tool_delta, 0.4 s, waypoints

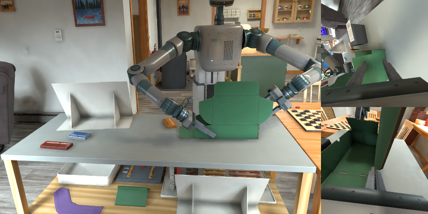R 242 555 1186, 82 57 -9, -11 1 -99, 3. L 486 495 1279, -75 66 10, 65 75 -8, 61. Base. Camera 1401, -1 32 95, 100 4 0

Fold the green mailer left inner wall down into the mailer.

R500501500499499500497 L501493529465500500495 B500500500
